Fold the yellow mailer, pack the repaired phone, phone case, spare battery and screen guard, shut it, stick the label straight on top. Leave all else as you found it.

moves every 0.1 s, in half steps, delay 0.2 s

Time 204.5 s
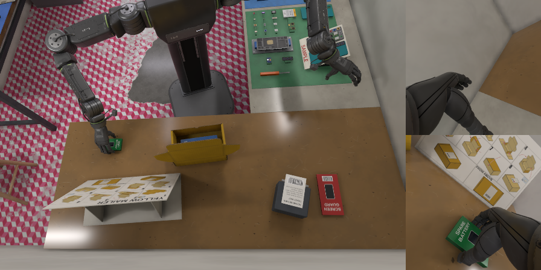C567 R364770353507600498500498400062t513502605i518577605m503576605r490578602l477576591e330696439 L616739399524596486417527548080t513516600i517405601m504404602r489404599l476406582e583691492

Rt500504500i500496500m500495500r500495500l500495501
Rt500504500i500496500r500495500l500495500
Rt500504500i500496500m500495500r500495500l499498499
Rt500499500i500496500m500495500r500495500
Ri500501500m500495500r500500501
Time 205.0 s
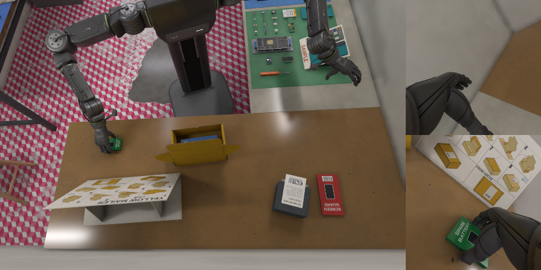C567 R364770353507600498500498400057t513504605i518574605m503574605r490573602l478570593e330696439 L616739399524596486417527548080t513516600i517405601m504404602r489404599l476406582e583691492

Rt500505500i500499500m500500499r500499500l500500499
Rt500512500i500497500r500499500l500499500
Rt500517499i500493500m500498500
hold
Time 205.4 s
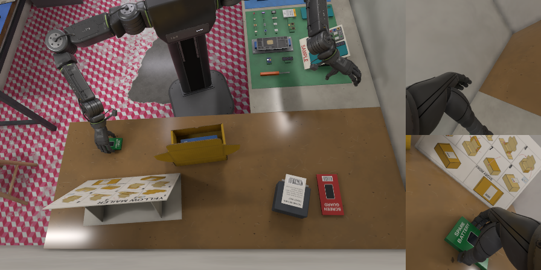C567 R364770353507600498500498400056t513503605i518573605m503571605r489572603l477570591e330696439 L616739399524596486417527548080t513516600i517405601m504404602r489404599l476406582e583691492

Ri500492500m500495500l500499500
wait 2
R500486500
R500466500
R502422500
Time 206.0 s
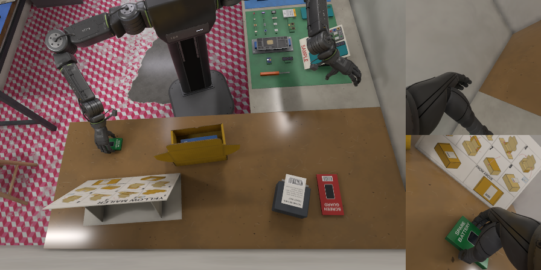C567 R364770353507600498500498400054t513506604i518572606m503572605r489572602l477568592e330696439 L616739399524596486417527548080t513516600i517405601m504404602r489404599l476406582e583691492

R510386503
R540376501
R578392501500498500500
R617428498500496500500
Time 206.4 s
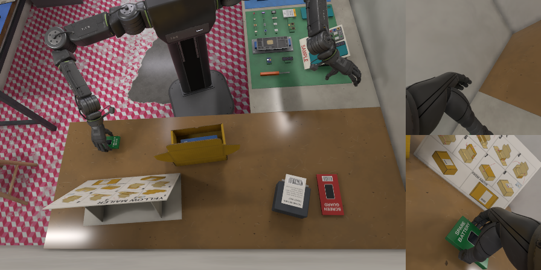C567 R364760353507600498499498400054t513506604i518572606m503572605r489572602l477568592e330695442 L616739399524596486417527548080t513516600i517405601m504404602r489404599l476406582e583691492

R641462498500494500500
R653484497
R657494498500496500500
R657496498500496500500e556486386 Le500502500
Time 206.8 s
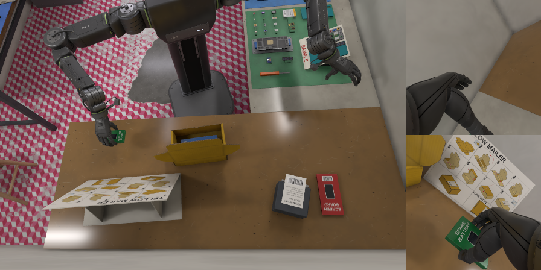C567 R380746353507600498501498400054t513506604i518572606m503572605r489572602l477568592e331694437 L616739399524596486417527548080t513516600i517405601m504404602r489404599l476406582e583691492

R659496498500494498500e568482383
R657494498500494498500e582480383
R657494500500494498500e594486386
R657494500e606486391
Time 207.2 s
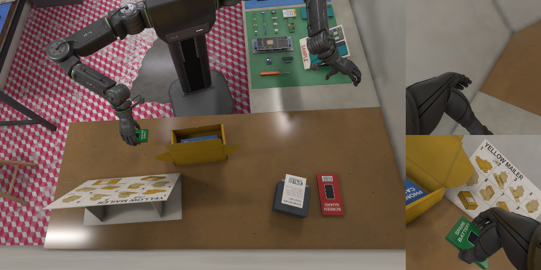C567 R406745352507600498503498400054t513506604i518572606m503572605r489572602l477568592e340692419 L616739399524596486417527548080t513516600i517405601m504404602r489404599l476406582e583691493

R659496500498494500500 Le498498496
R659496498
R659496498498494500500e638482416
R657496500500496498500e643464430
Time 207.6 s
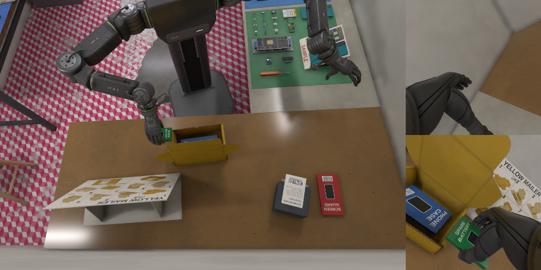C567 R432745352507600499506499400054t513506604i518572606m503572605r489572602l477568592e356689401 L616739399524596486417527548080t513516600i517405601m504404602r489404599l476406582e583692493

R649494499500496498500e641458446
R604494501
R556496501
hold
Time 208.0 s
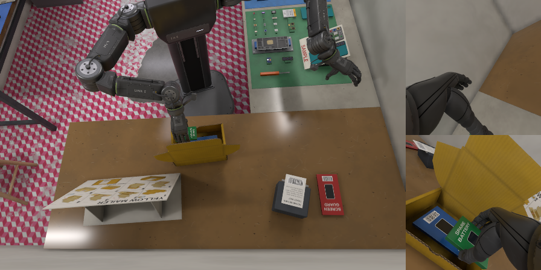C567 R458744352507600499509499400054t513506604i518572606m503572605r489572602l477568592e379685389 L616739399524596486417527548080t513516600i517405601m504404602r489404599l476406582e583691493

hold
hold
hold
hold
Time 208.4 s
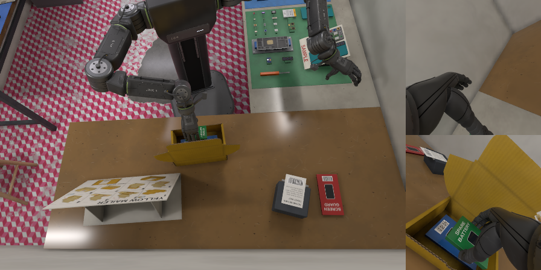C567 R466744352507600499509498400054t513506604i518572606m503572605r489572602l477568592e386683387 L616739400524596486417527548080t513516600i517405601m504404602r489404599l476406582e583691493

hold
R496498502
hold
hold
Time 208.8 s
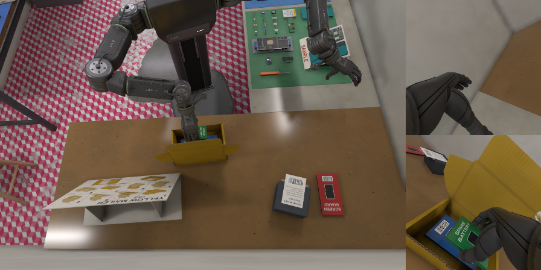C567 R466744352507600499509498400054t513506604i518572606m503572605r489572602l477568592e386683387 L616739400524596486417527548080t513516600i517405601m504404602r489404599l476406582e583691493

hold
R502520478
R507546460
R508576457
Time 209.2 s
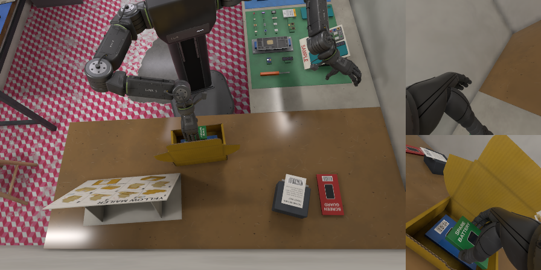C567 R466744351507600499509498400054t513506604i518572606m503572605r489572602l477568592e386683387 L616739400524596486417527548080t513516600i517405601m504404602r489404599l476406582e583691493

R505594468
R499586484e519546494
R498568496t499514499e518532496
R498540502e508520499
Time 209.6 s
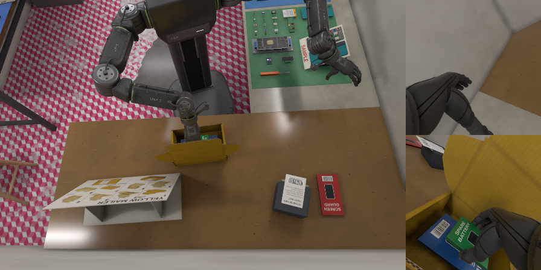C567 R467756345507600499509499400054t513506604i518572606m503572605r489572602l477568592e390689385 L616739399524596486417527548080t513516600i517405601m504404602r489404599l476406582e583691493

Rt499511500i500494500m500497500e506510499
R498506502t500504500i500498500m500499500r500499500
Rt501500500i500501500m500501500r500501500l500501500
Rt501499500i500502500r500502500l500502500
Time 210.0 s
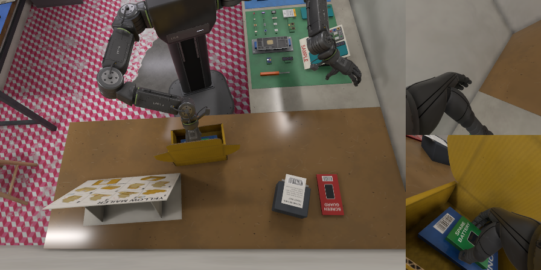C567 R467763345507600499509498400054t513506605i518572606m503572605r489572602l477568592e391694385 L616739400524596486417527548080t513516600i517405601m504404602r489404599l476406582e583691493

Rt500499500i500502500m500502500r500502500l500503500
Rt500498500i500502500m500503500r500503500l500503500
Rt500495500i500505500m500507500r500506500l500506500
Rt500493500i500507500m500510500r500508500l500509498
Rm500509500
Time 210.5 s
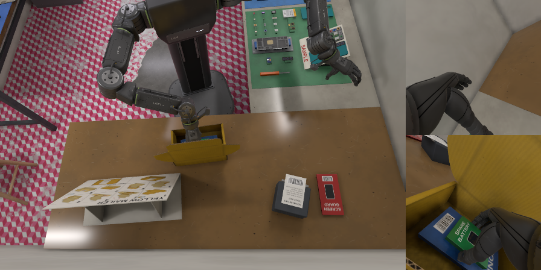C567 R467763345507600499509498400058t513503605i518574606m503574605r489574602l477572592e392694385 L616739400524596486417527548080t513516600i517405601m504404602r489404599l476406582e583692493

Rm500503500l500505498
Rt499500500m500499500
hold
hold
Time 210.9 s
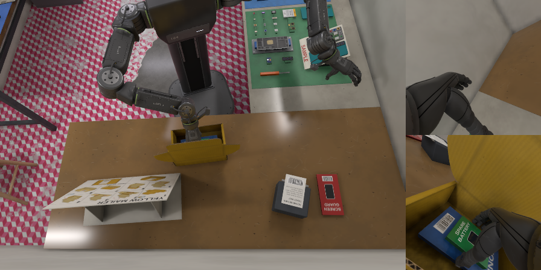C567 R467763345507600499509498400073t513497604i518581606m503583605r489582602l477582589e392694385 L616739399524596486417527548080t513516600i517405601m504404602r489404599l476406582e583692493

R497446512m500499500
R492396525498496500500
R472370546494480501500e438430519
R446382566490458503500e405436534
R421410573486440503500e371452553
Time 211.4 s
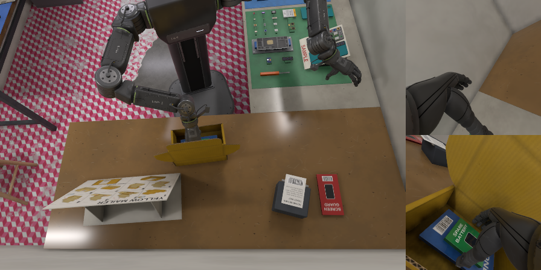C567 R467754347507600498510498401072t512497604i518581606m503582605r489582602l477582589e387687386 L616739399524596486417527548080t513516600i517405601m504404602r489404599l476406582e583691493

R407434572482428504500e355472570
R402448570480422504500
R400454570480418504500
R400454570480416504500
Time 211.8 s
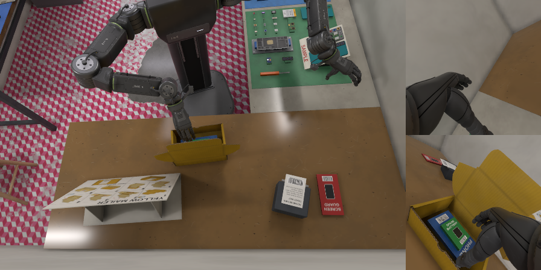C567 R457740356507600493537491407072t512497604i518581606m503582605r489582602l477582589e371681392 L616739400524596486417527548080t513516600i517405601m504404602r489404599l476406582e583691493

R398456569480416504500
R398454567480418504500
R400454566480418504500
R400454564480418502500
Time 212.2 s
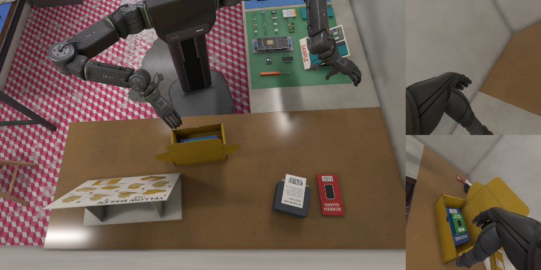C567 R440733367509598485574483435072t512497604i518581606m503582605r489582602l477582589e347682410 L616739399524596486417527548080t513516600i517405601m504404602r489404599l476406582e583691493

R406456562480422502500
R434466546486442499500
hold
R487492509498486500500
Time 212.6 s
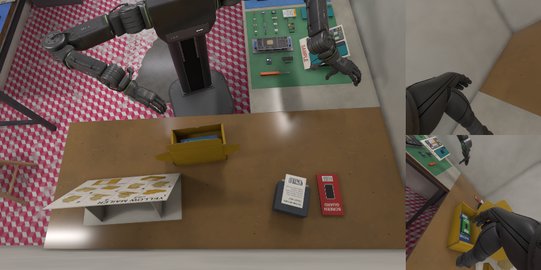C567 R422725378516596478596480481072t512497604i518581606m503582605r489582602l477582589e332692434 L616739400524596486417527548080t513516600i517405601m504404602r489404599l476406582e583691492

hold
R498498502
hold
B503500496
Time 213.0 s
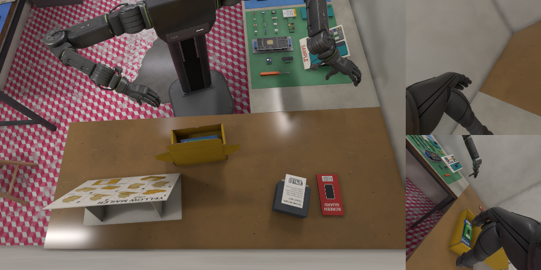C567 R420724379518596478597479491072t512497604i518581606m503582605r489582602l477582589e332692436 L616739399524596486417527548080t513516600i517405601m504404602r489404599l476406582e583691492

B510501485
B522501469
B533501454
B542500441
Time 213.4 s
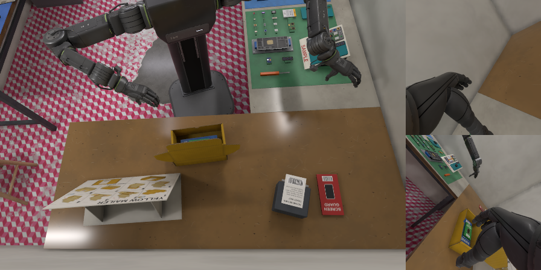C567 R418723379518596477597479490072t512497604i518581606m503582605r489582602l477582589e331692436 L615738396524596485418528550080t513516600i517405601m504404602r489404599l476406582e583691489

B548500433
B551500428
B551500428
B547500432
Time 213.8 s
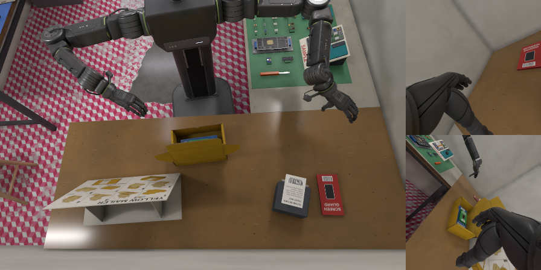C567 R402723368513596475594480472072t512497604i518581606m503582605r489582602l477582589e327692441 L599739348520596482428527564080t513516600i517405601m504404602r489404599l476406582e584691439

B542501440
B534501451
B523501466
B511500483
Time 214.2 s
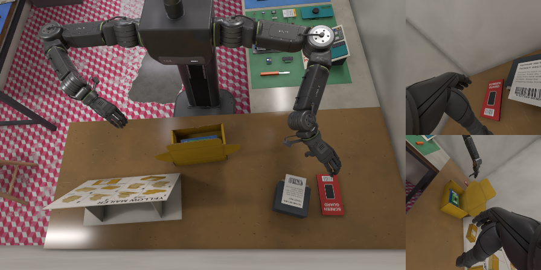C567 R386724361509596473588480456072t512497604i518581606m503582605r489582602l477582589e325693446 L576739308517596479440527576080t513516600i517405601m504404602r489404599l476406582e579691407

hold
hold
hold
hold
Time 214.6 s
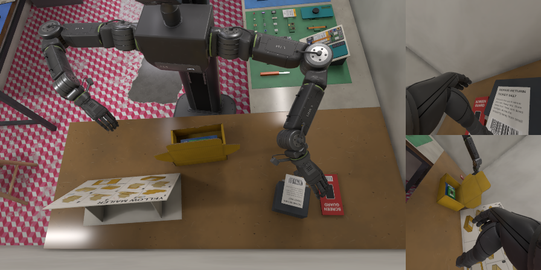C567 R380723360507596472585479451072t512497604i518581606m503582605r489582602l477582589e324693448 L566739295516596477445528579080t513516600i517405601m504404602r489404599l476406582e576691393

hold
hold
hold
L524502498501476506500
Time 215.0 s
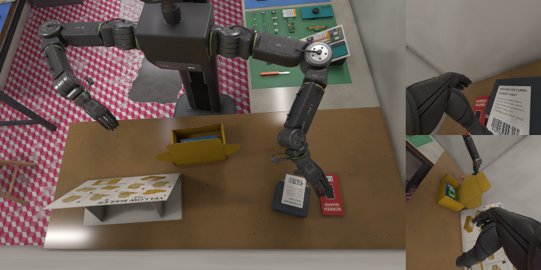C567 R380723360507596472585480451072t512497604i518581606m503582605r489582602l477582589e324692448 L566739295516596478445527579080t513516600i517405601m504404602r489404599l476406582e575691393

L549508492503454514500
L567514486504436518500
L573514486504430520500
L575514486504428520500
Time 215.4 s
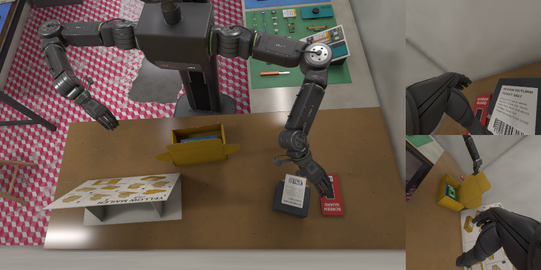C567 R380723360507596472585480451072t512497604i518581606m503582605r489582602l477582589e324692448 L569739294515597480437525573080t513516600i517405601m504404602r489404599l476406582e575690391

L575514488504426520500
L575518486504426518500
L573528488506428519500e444500425
L563558489505438516500e440516425
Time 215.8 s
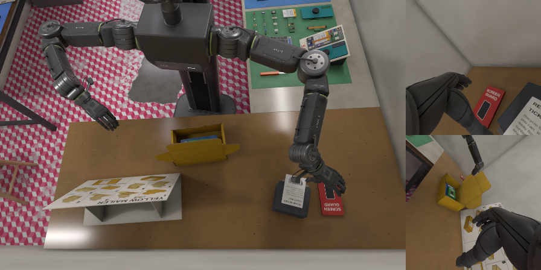C567 R380723360507596472585480451072t512497604i518581606m503582605r489582602l477582589e324693448 L582742292509599487411514543080t513516600i517405601m504404602r489404599l476406582e570689382

L549582492503452512500e442532431
L530572497501472506500
L514542499500486502500
L504514502
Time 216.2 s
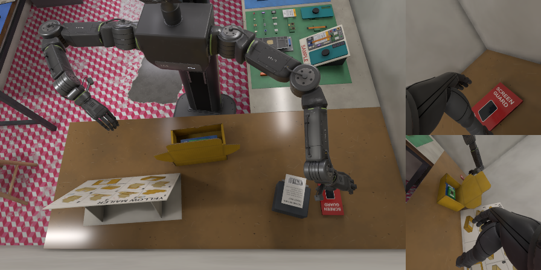C567 R380723360507596472585480451072t512497604i518581606m503582605r489582602l477582589e324693448 L592750290502600493400503508080t513516600i517405601m504404602r489404599l476406582e561690370

hold
hold
hold
L506524501r500501501l500501500
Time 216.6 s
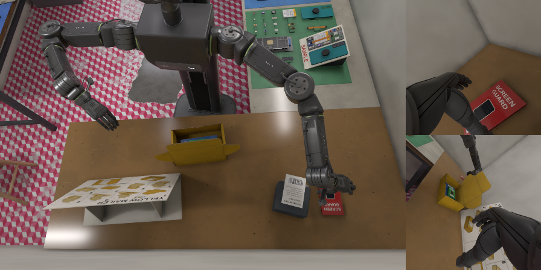C567 R380723360507596472585480451072t512497604i518581606m503582605r489582602l477582589e324693448 L594756290502600493400502502080t513516600i517405601m504404602r489404599l476406582e559693367

L512550501
L514572501
L512576501500502500500l500501501
L506558503
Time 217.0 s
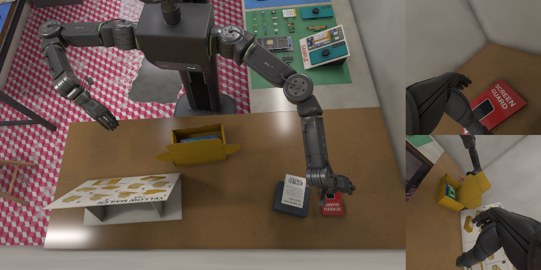C567 R380723360507596472585480451072t512497604i518581606m503582605r489582602l477582589e324693448 L595759290502600493400502502080t513516600i517405601m504404602r489404599l476407582e558695366

L502534502
Ll500499500
L500502502
hold
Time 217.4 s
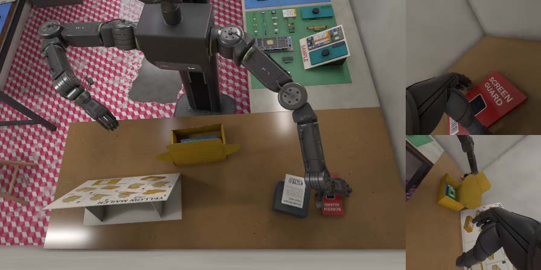C567 R380723360507596472585480451072t512497604i518581606m503582605r489582602l477582589e324693448 L596770290502600493400502502080t513516600i517405601m504404602r489405599l476408583e555701364

hold
hold
Lt500495503i500505503m500505503r500506503l500508505
hold
Lt500494503i500507503m500505503r500506502
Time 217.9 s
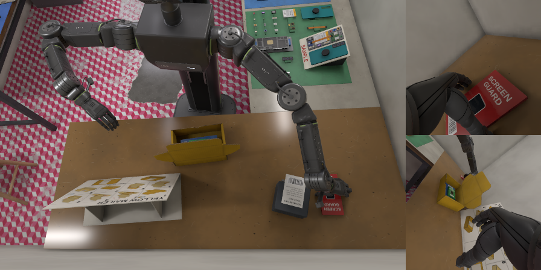C567 R380723360507596472585480451072t512497604i518581606m503582605r489582602l477582589e324693448 L596770290502600493400502502080t512516600i517405601m504404602r489405600l476407582e554702363

Lt500494502i500507502m500506501r500505500l500501501
Lt500494502m500507501r500505500
Li500503501r500505500
Li500506501m500503501r500505500l500502501
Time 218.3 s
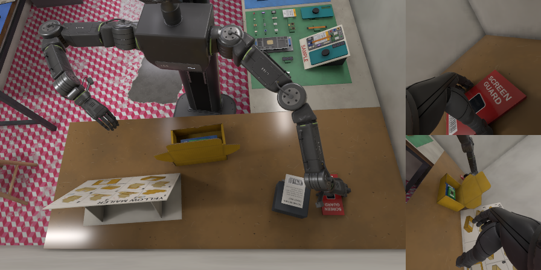C567 R380723360507596472585480451072t512497604i518581606m503582605r489582602l477582589e324693448 L596770290502600493400502502080t512510603i517414605m504409604r489413602l476414587e554702363

Lt500496501m500506501r500505500l500503502
Lt500499500i500503500r500505500
Lt500499500i500498499r501500500l500503501
Li500498500m500506501r500499500l500504502
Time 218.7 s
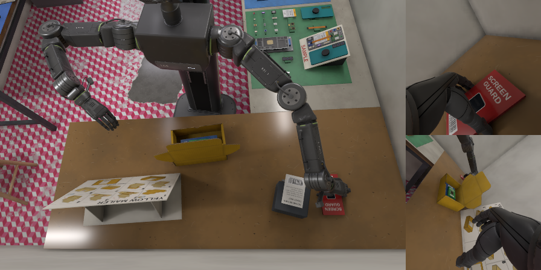C567 R380723360507596472585480451072t512497604i518581606m503582605r489582602l477582589e324693448 L596770290502600493400502502080t512509604i517418606m504412605r489419602l476417588e554701363

Ll500505502
Ll500505502
Lm500506500
Ll500506501
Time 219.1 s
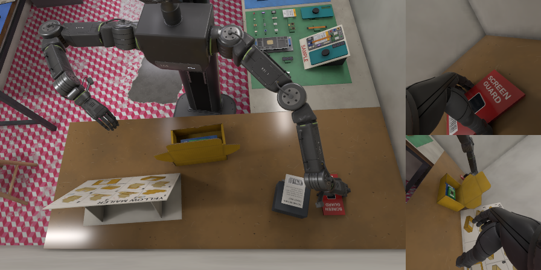C567 R380723360507596472585480451072t512497604i518581606m503582605r489582602l477582589e324693448 L596770290502600493400503502080t513509604i517416605m504413605r489418602l477422591e554701363

Lm500506500
Lm500506501l500504500
Lm500506501l500503499
Lm500506501l500503500
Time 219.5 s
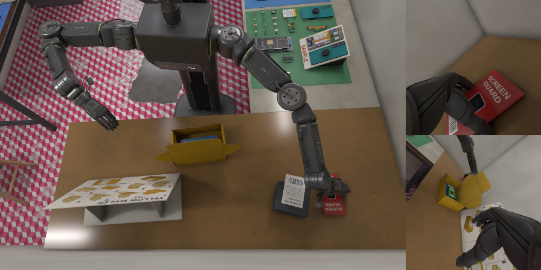C567 R380723360507596472585480451072t512497604i518581606m503582605r489582602l477582589e324693448 L596770290502600493400502502079t513509604i517416605m504417605r489418602l477430592e554702363

Ll500504500
Ll500505500
Lt500494501i500501500m500501500r500501500l500495500
Lt500488503i500504501m500503501r500502500l500487498
Lt500484502i500506501m500505500r500503501
Lt500484502i500507501m500506500
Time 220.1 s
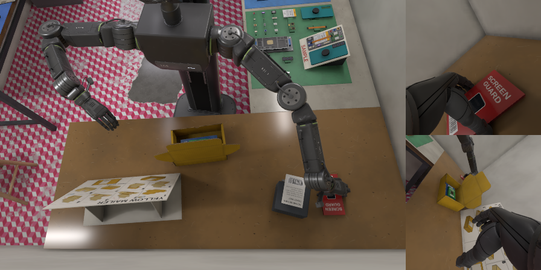C567 R380723360507596472585480451072t512497604i518581606m503582605r489582602l477582589e324693448 L596770290502600493400503502078t513508604i517416606m504417605r489418602l477434592e554701363

Lm500507500
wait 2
L500488502
L500470504
L505432512
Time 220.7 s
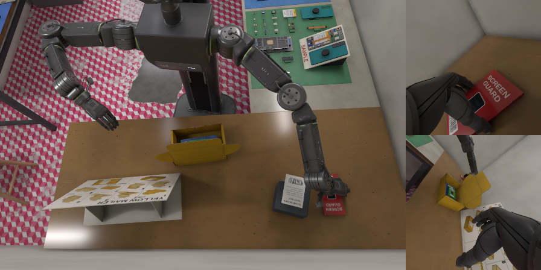C567 R380723360507596472585480451072t512497604i518581606m503582605r489582602l477582589e324693448 L596770290502600493400502502075t513505604i517417605m504417605r489418602l477422590e554701363

Re498498498 L507400531498506498500e558438551
L506394565497520494500
L499412598495538490500
L491438624493552487500
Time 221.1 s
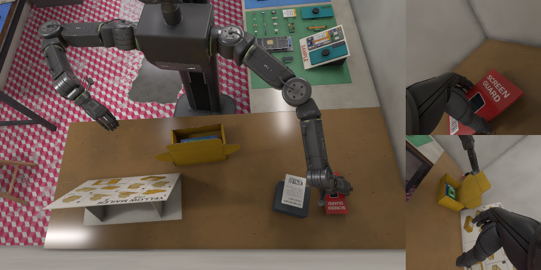C567 R380723360507596472585480451072t512497604i518581606m503582605r489582602l477582589e324693448 L597762291502600493400503503074t513505604i517417605m504418605r489418602l477422590e559696367

L480458635493562485500
L457470627491566485500t499486502i500507502r501502500
L430474610491566483500
L400478584491562485500e517542630
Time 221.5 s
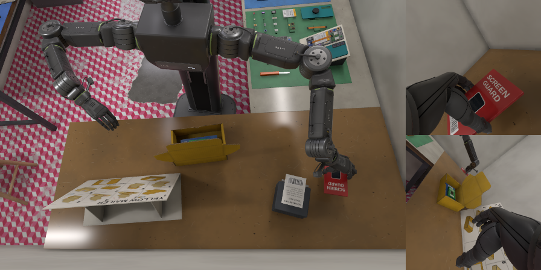C567 R380723360507596472585480451072t512497604i518581606m503582605r489582602l477582589e324693448 L596749311508599488406511532074t513505604i517417606m504418605r489418602l477422590e579695403

L378482560493558485500
L364488540493554487500
L365492530495548490500
L402494522497534492500
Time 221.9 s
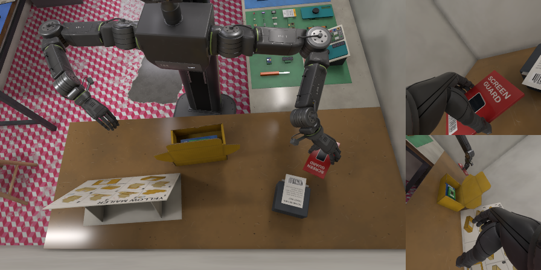C567 R380723360507596472585480451072t512497604i518581606m503582605r489582602l477582589e324692448 L580745324511597480424522561075t513505604i517418606m504418605r490418602l477422590e581700420

L445496513498520496500
hold
hold
hold
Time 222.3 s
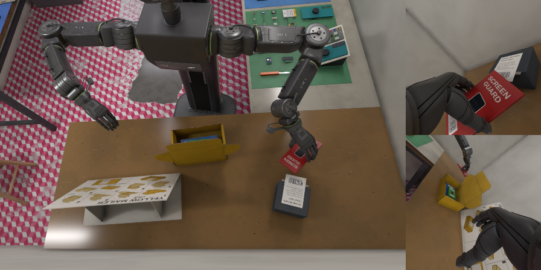C567 R380723360507596472585480451072t512497604i518581606m503582605r489582602l477582589e324692448 L565744326512596476437527573075t513505604i517418606m504418605r490418602l477422590e581700421

hold
B496500503
B485500514
B470500528
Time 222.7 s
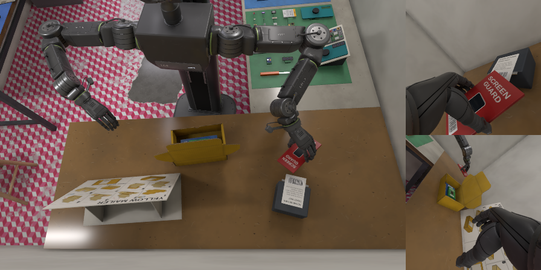C567 R380723360507596472585480451072t512497604i518581606m503582605r489582602l477582589e324692448 L564745326512596475438526574075t513505604i517418606m504418605r490418602l477422590e581700422

B456499542
B446498551
B441498557
B441498556
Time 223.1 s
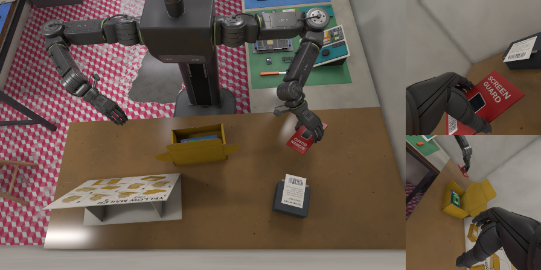C567 R392723369510596473590480461072t512497604i518581606m503582605r489582602l477582589e327693451 L580745356514596477430526567075t513505604i517418606m504418605r490418602l477422590e585700453

B446498552
B456498542
B470499530
B485500514
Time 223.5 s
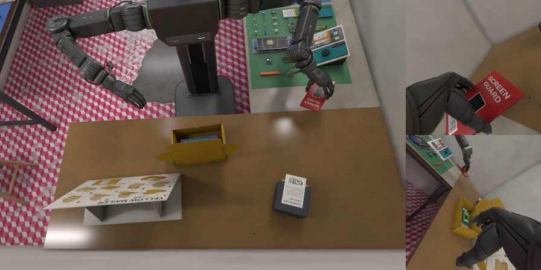C567 R407723382514596475594480473072t512497604i518581606m503582605r489582602l477582589e330692452 L594744395517596479422526556075t513505604i517418606m504418605r490418602l477422590e586700486

hold
hold
Lt499487502r499503500
hold
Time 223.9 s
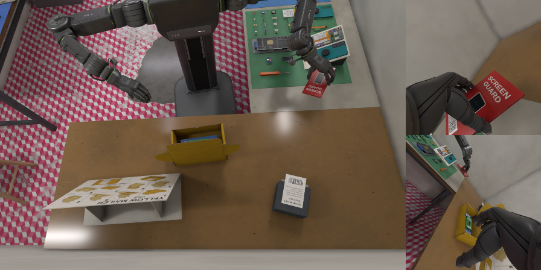C567 R410723385515596475595480477072t512497604i518581606m503582605r489582602l477582589e331692454 L596744405518596480420526553075t513505604i517418606m504418605r490418602l477422590e585700501

hold
hold
hold
hold
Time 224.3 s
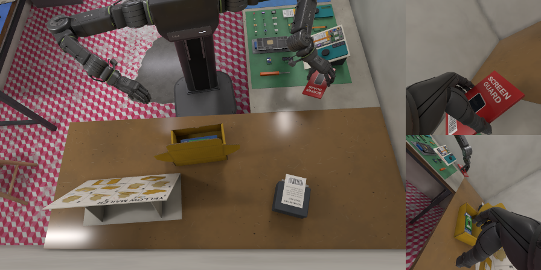C567 R410723385515596475595480477072t512497604i518581606m503582605r489582602l477582589e331692454 L596744405518596480420526553075t513506604i517418606m504418605r489419602l477422590e585700501

hold
hold
L456498476502508502500
L414498448504518502500
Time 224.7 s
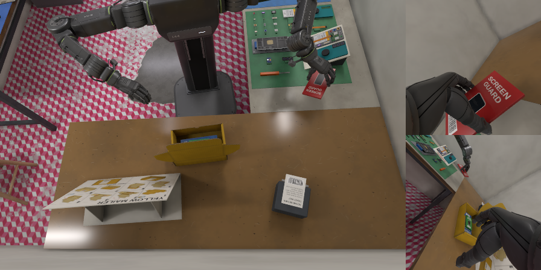C567 R410723385515596475595480477072t512497604i518581606m503582605r489582602l477582589e331692454 L596745405518596480420526553075t513506604i517418606m504418605r489419602l477422590e585700501

L378496423506526503500
L369496416508528503500
L365496416508528505500
L365496418508528505500
